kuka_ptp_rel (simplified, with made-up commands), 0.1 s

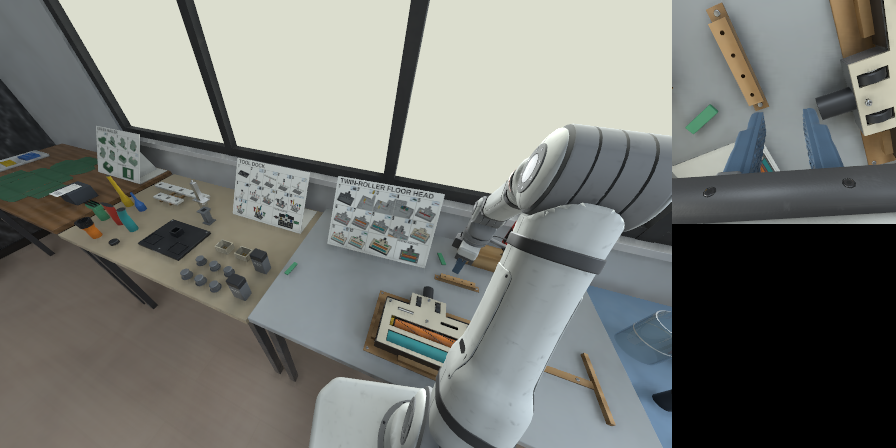R joints 22 25 112 1 44 98, 511 -181 149, 1 1 -100, -86 51 0, 32. Torso joints 496. Base. Camera 8 160 735, 74 9 -66, 12 -99 0

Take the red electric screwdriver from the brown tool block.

PTP_REL {A1 1.20, A2 1.23, A3 -3.92, A4 -0.22, A5 2.65, A6 -2.14}
GRIP(34.2)
